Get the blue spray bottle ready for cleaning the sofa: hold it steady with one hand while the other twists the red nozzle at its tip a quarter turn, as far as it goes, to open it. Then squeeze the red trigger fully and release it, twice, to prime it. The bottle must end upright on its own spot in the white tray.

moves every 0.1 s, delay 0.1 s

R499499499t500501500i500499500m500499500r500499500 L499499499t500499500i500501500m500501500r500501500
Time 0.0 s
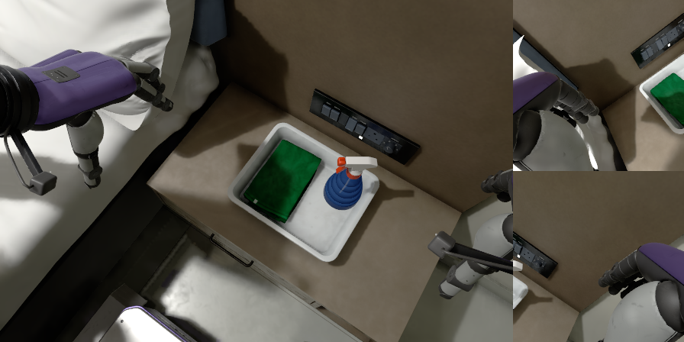C568 R588659285500600500556500583168t526482716i537682718m507683719r478684713l451681680e575639147 L437665334500600500444500417168t526519716i537318718m507317719r478316713l451319680e305633330

R499499500t500509501i500491501m500491500r500491500l500494504 L502499499499499500500t500491501i500509501m500509500r500509500l500506504
R498500502501501501500t500512501i500486501m500488500r500488500l500491505 L506498500497496499500t500488501i500514501m500512500r500512500l500509505
R497501505502501502500t500516501i500486500m500488500r500488500l500493504 L512497501494493499500t500484501i500514500m500512500r500512500l500507504
R496502506502501502500t500513500i500488500m500488500r500488500 L517497502492491499500t500487500i500512500m500512500r500512500
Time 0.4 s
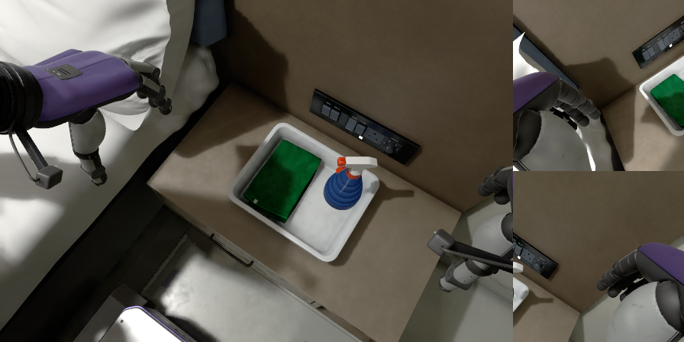C568 R587659286498600501557500582149t526494718i537668720m507672719r478672713l451673684e574640147 L440665334502600494449496414150t527506718i537332719m507328719r478328713l451327684e309635330

R494503509503502503500t500513500i500488500m500488500r500488500l501492504 L523498503489489499500t500487500i500512500m500512500r500512500l501508504
R492505511504502504500t500513500i500487500m500488500r500488500l501490504 L528499503487486499500t500487500i500513500m500512500r500512500
R492508512504502504500t500514500i500488500m500488500r500488500l501490504 L532500503486484498500t500486500i500512500m500512500r500512500l500507503e546510497
R492509513504502503500t500512500i500488500m500488500r500488500l500494503 L535502503486483498500t500488500i500512500m500512500r500512500l500506503e540500502
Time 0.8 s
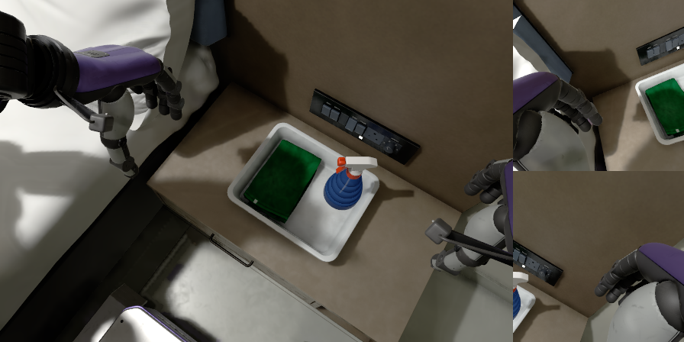C568 R584662291493600506559500581117t526511718i537652719m507657719r478657713l452662689e571643149 L452665334507596474467477408117t527489718i537348719m507343719r478343713l452335688e326639329

R491510513505503504500t500510500i500488500m500488500r500488500l500490502 L535503503487483497500t500489500i500512500m500512500r500512500l500509503e533489509
R491511514505503504500t500509500i500490500m500488500r500488500l500484502 L535504504487482497500t500490500i500512500m500512500r500512500l500514503e527484512
R491514513504503504500t500502500i500495500m500495500r500495500l500488501 L534506503487482497500t499491500i500512500m500512500r500512500l500512501e524485510
R491514514505503504500t500502500i500498500m500495500r500495500 L535507503486482496500t500491500i500512500m500512500r500512500l500508499e526495501
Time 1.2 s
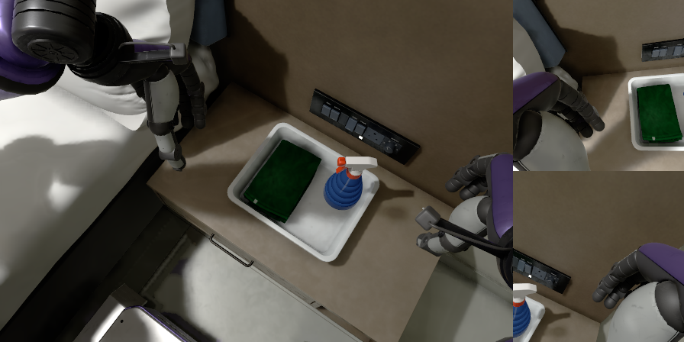C568 R580667298486598512563499578093t526522718i537640719m507643719r478643713l452645692e566648151 L469667335518588455492456411089t527476718i537363719m507359719r478358713l452351692e339634334

R491515513505502504500t500502500i500499500m500497500r500497500 L534508503486482496500t500491500i500512500m500512500r500512500l500509499
R492516513505502504500t500502500i500498500m500499500l500498499 L534510502487482496500t500491500i500512500m500512500r500512500l500512500
R492517514505503504500t500509500i500494500m500498500 L534512502487482497500t500491500i500512500m500512500r500512500l500512500
R491518513505503504500t500502500i500499500 L532514501487482497500t500491500i500512500m500512500r500512500l500512500
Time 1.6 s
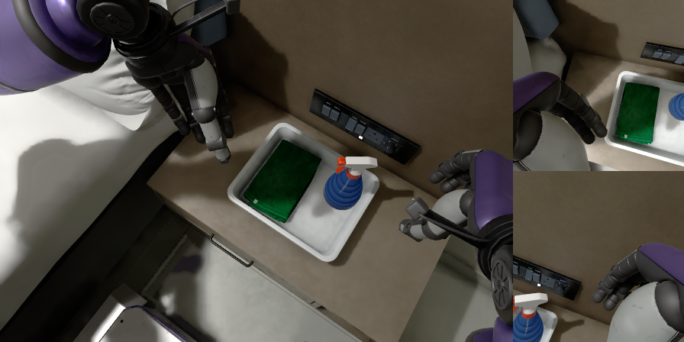C568 R576674305480596518565499576088t526525718i537638719m507641719r478640713l452644691e561653152 L486671335535574442512435425063t526465718i536378719m507374719r478374713l452364691e352637329

R491518512505503504500t500507500i500497500m500496500 L531515500487482497500t500491500i500511500m500512500r500512500l500512500
R492518512505503503500t500497500i500503500m500499500 L531516500487481497500t500490500i500505500m500511500r500511500l500512500
R492519512505503503500 L530516500487481497500t500490500i500504500m500505500r500505500l500512500
R491519512505503504500 L528517499487481497500t500495500i500501500m499500500r500503500l500505500e517509486
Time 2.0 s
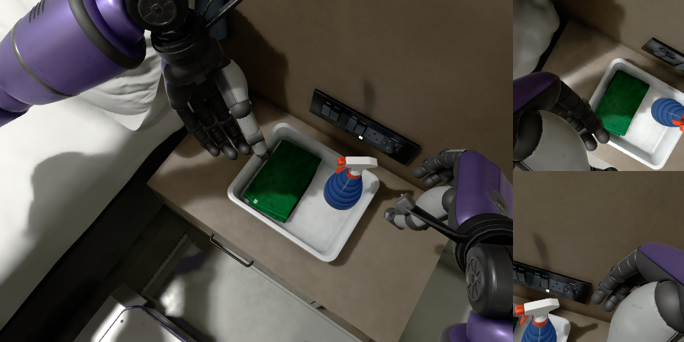C568 R572683312475593525568499573085t526527718i537638719m507638719r478640713l452643691e554658153 L501676335553557437527419448040t527454718i536388719m507388719r478387713l452379691e362643321

R492519511505504504500m500501500 L526517499487481497500t500496499i500505499m500502499l500506500e509503493
R492519511505504504500 L524517500487481497500t500497500i500501500m500502500e506502495
R492519510505503504500 L522517500486481497500t500495499i500503499e504502496
R492519509505503504500 L520519499486481497500t501488497i500505498m500502499e506506492
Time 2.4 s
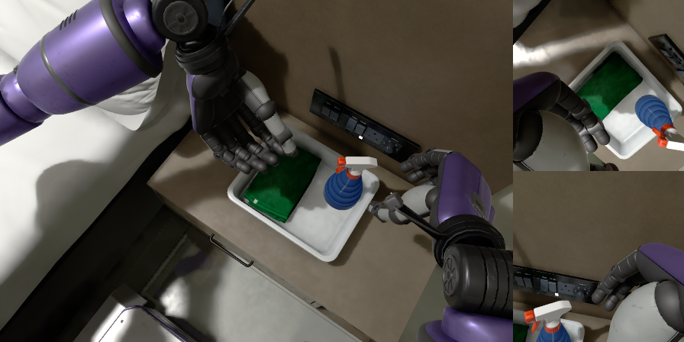C568 R569691317469590532571500571087t526525718i537638719m507639719r478640713l452643691e548663153 L514683336571541443535409478033t527449717i536391719m507389719r478388713l452384691e365645319

R492519509505503504500 L518518498486482498500t500499500i500499500m500501500e508512485
R492517509505503503500 L515518497486482498500t500496499i500501500m500502499e509516480
R494516507504504503500 L512517498487483498500t499505502i500495502m500499501e507515480
R494513506504503503500 L509515497488485498500t499500500i500499500m500501500
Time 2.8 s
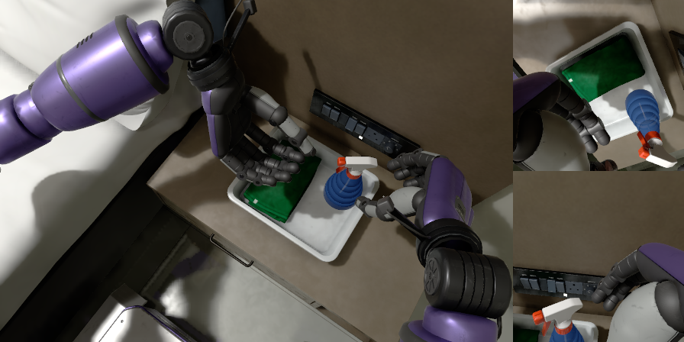C568 R565699322464585538573500568087t526525718i537638719m507639719r478640713l452643691e541667153 L523690336586527456534406509027t527444716i536392719m507390719r478388713l452385691e366652311

R496510504503503502500 L506511497491487498500t499505502i500498501m500499501
R496509503502502502500 L504509498493490499500t500502501i500499500
R496505502502502501500 L503507498494493499500
R498503501502502500500 L501505499496494499500
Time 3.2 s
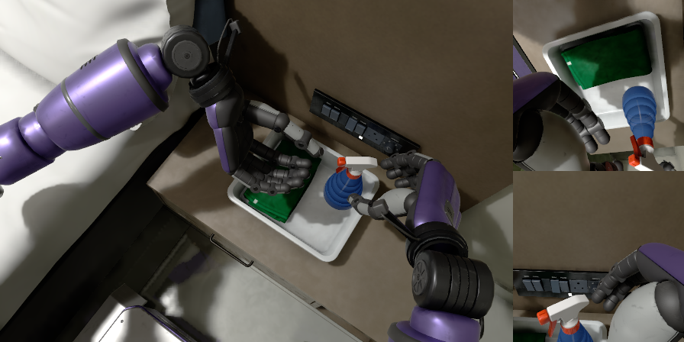C568 R563703324462582542575501566087t526525718i537638719m507639719r478640713l452643691e538669152 L526694336592519467529408526032t526448718i536390719m507389719r478388713l452385691e365657304

R499502500501501500500 L499503498498497500500
hold
L500499500500500500500
hold
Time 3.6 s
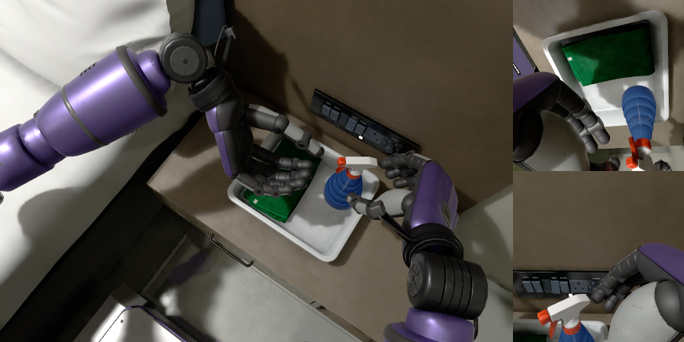C568 R563704325463582543576500565087t526525718i537638719m507639719r478640713l452643691e537669152 L526695336593519469528408529032t526448718i536389719m507389719r478388713l452385691e365658303

hold
hold
hold
R499498499 L499498499
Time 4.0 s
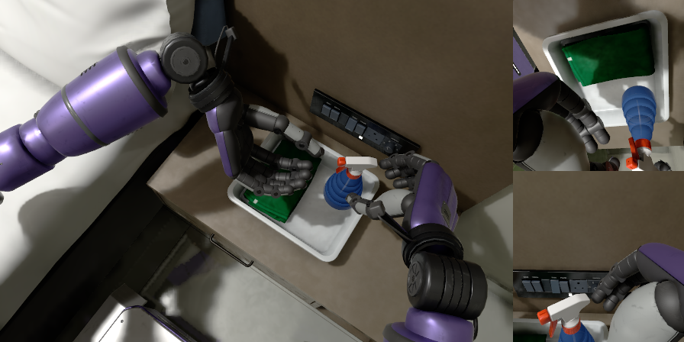C568 R563704325463582543576500565087t526525718i537638719m507639719r478640713l452643691e537670152 L526695336593519469528408529032t526448718i536389719m507389719r478388713l452385691e365658303

hold
R499498499 L499498499
hold
hold
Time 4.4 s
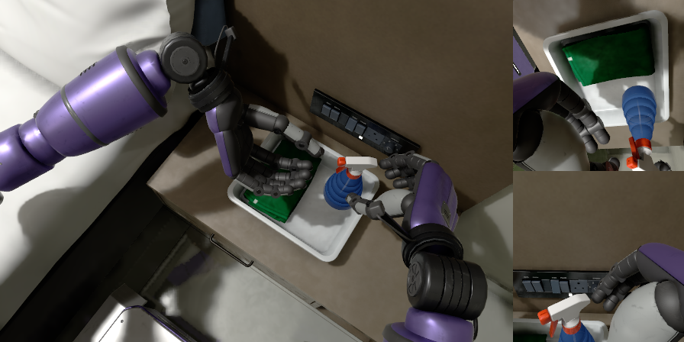C568 R563704324463582543576500565087t526525718i537638719m507639719r478640713l452643691e537670152 L526695336593519469528408529032t526448718i536389719m507389719r478388713l452385691e365658303

R495510506t500505500i500495500m500495500r500495500l500494500 L501499499
R491522513 L504500499
R488528515500501500500t500505500i500495500m500495500r500495500l500494500 L507502499
R489524514501502500500t500504500i500495500m500495500r500495500l500494500 L509502499
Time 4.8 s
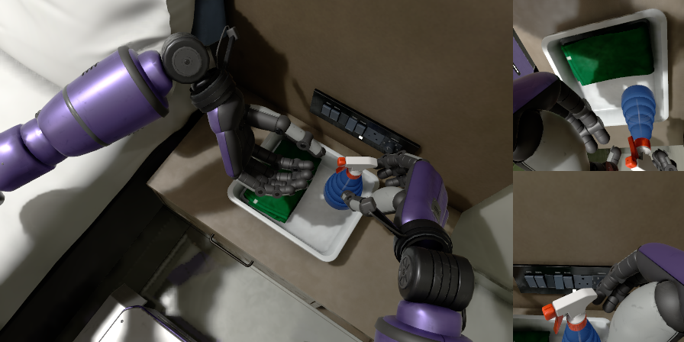C568 R560712329462582542575501566078t527530718i537634719m507634719r478635713l452637691e534670156 L527696336593519469528408529032t526448718i536389719m507389719r478388713l452385691e366658303

R489522512t500504500i500495500m500495500r500495500l500494500 L511500498
R489520512i500495500m500495500r500495500l500494500 L512501498501500500500
R492516509501502499500t500504500i500495500m500495500r500495500l500494500 L512502498
R495509505t500504500i500495500m500495500r500495500l500494500 L512501498
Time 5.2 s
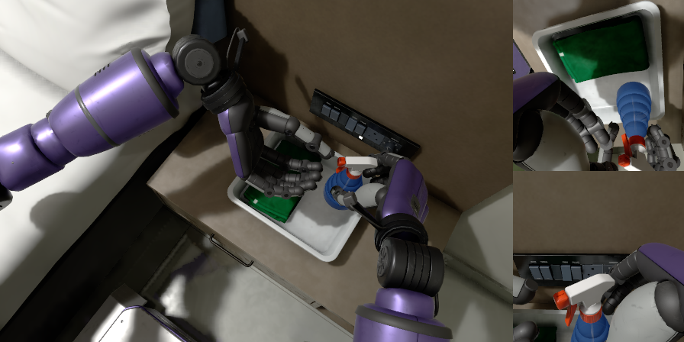C568 R556721334462582543576501565068t527534718i536628719m507628719r478629713l452630691e528672160 L533697335593518468528408528032t526448718i536389719m507389719r478388713l452385691e371656303

R497503502t500504500i500495500m500495500r500495500l500495500 L511500498500500500500
Rt499504500i500495500m500495500r500495500l500495500 L511500499
Rt499504500i500495500m500501500r500495500l500495500 L508499500
Rt500504500i500495500m500501500r500495500l500495500 L506499499501500501500
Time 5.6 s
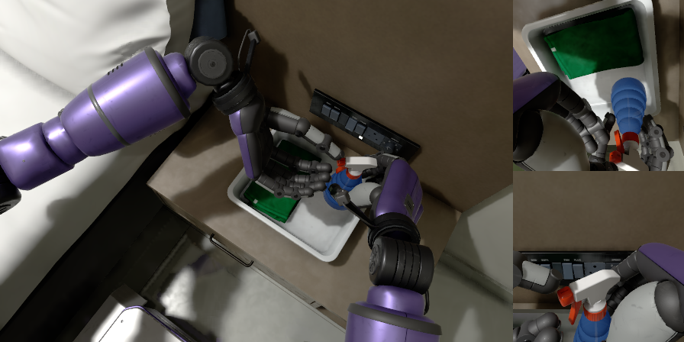C568 R556722335463582544577500564058t526538718i536621719m507624719r478623713l452623691e527673160 L538697335593518468528408529032t526448718i536389719m507389719r478388713l452385691e376654303

Rt500505500i500495500r500495500l500495500 L505499499
Rt500501500i500499500r500496500l500499500 L504498499
Rt500507499i500496499m500498500
Rt501515497i500493498m500496499
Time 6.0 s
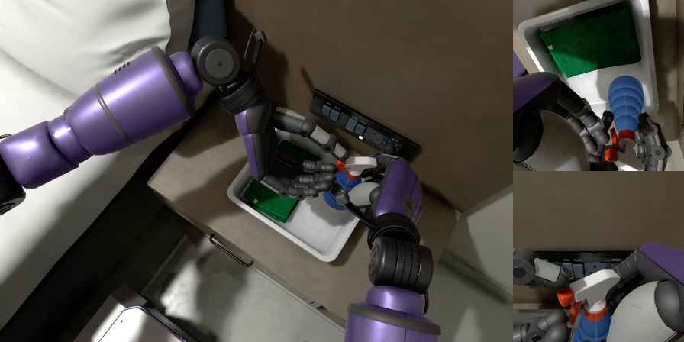C568 R556722335463582544577500564056t526540718i537620720m507625719r478618713l452620691e527673160 L540697335593519468528408528032t526448718i536389719m507389719r478388713l452385691e378653303

Rt502520495i500489497m500494498 L499499500
Rt502519496
Rt502519496i499487497m500494498r500498500l500499500 Lt500495500i500504500m500505500r500504500l500504500
Rm500494499 L500499499t500494500r500505500l500505500
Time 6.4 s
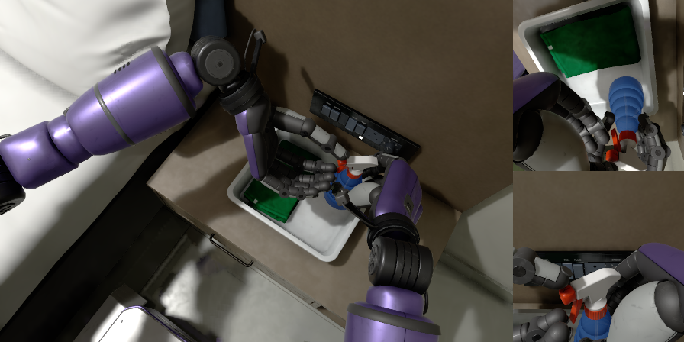C568 R556722335463582544577500564051t526544717i537619719m507623719r478617713l452620691e527673160 L540697335593519468528408528031t527447718i536390719m507390720r478389713l452385691e378653303

L501500499499499499500t500494500i500504500m500506500r500505500l500505500
L501500499t500495500i500505500m500506500r500505500l500505500
L500500498t500495500m500506500r500505500l500505500
Lt499500500i500505500m500506500r500505500l500505500
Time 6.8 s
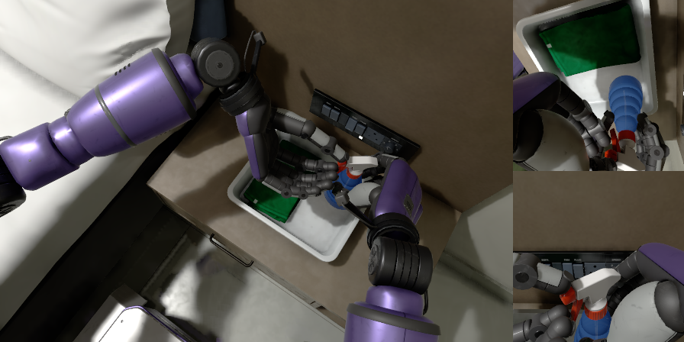C568 R556722335463582544577500564049t526545717i536618719m507622719r478615713l452620691e527673160 L540697335593518468527408529017t527440718i536396719m507398720r478396713l452392691e378653302

Lt500501500i500505500m500506500r500505500l500505500
Li500505500m500506499r500505500l500505500
L500499500501500500500i500505500m500506500r500505500l500505500
L500498499505500500500i500505500m500505500r500505500l500505500
